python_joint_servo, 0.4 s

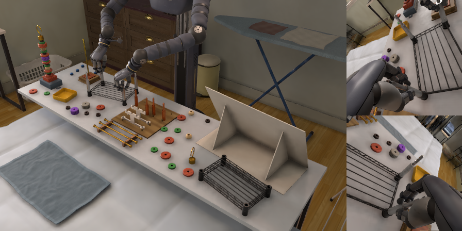R joints 32 30 -54 97 16 -66 48, 548 -122 98, 0 0 -100, 99 11 0, 9, tips 15 34 124, 23 56 125, 6 59 125, -10 40 59, -21 40 54. L joints 52 29 -65 65 78 -48 -35, 622 131 99, 0 1 -100, -55 84 1, 4, tips 24 -38 123, 23 -62 125, 5 -54 123, -10 -40 60, -21 -40 54. Torso joints 816. Base. Camera 1665 1278 982, -65 -51 -57, -62 79 0
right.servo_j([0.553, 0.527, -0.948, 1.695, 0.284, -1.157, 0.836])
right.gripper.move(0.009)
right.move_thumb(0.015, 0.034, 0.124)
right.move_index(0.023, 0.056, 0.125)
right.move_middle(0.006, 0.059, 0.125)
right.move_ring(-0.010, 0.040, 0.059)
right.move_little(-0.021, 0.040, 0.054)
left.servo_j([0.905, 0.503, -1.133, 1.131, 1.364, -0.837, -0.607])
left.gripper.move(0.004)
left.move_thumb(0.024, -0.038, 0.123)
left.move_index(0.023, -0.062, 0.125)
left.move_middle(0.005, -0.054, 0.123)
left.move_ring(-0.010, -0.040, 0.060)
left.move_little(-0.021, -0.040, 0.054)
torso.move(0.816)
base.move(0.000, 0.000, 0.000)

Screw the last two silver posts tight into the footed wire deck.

right.servo_j([0.553, 0.528, -0.948, 1.697, 0.284, -1.158, 0.837])
right.gripper.move(0.000)
right.move_thumb(0.015, 0.038, 0.123)
right.move_index(0.023, 0.057, 0.124)
right.move_middle(0.006, 0.058, 0.124)
right.move_ring(-0.011, 0.042, 0.058)
right.move_little(-0.021, 0.041, 0.052)
left.servo_j([0.957, 0.401, -1.081, 0.888, 1.604, -1.059, -1.179])
left.gripper.move(0.000)
left.move_thumb(0.010, -0.044, 0.120)
left.move_index(0.023, -0.055, 0.123)
left.move_middle(0.007, -0.057, 0.125)
left.move_ring(-0.010, -0.041, 0.057)
left.move_little(-0.021, -0.041, 0.052)
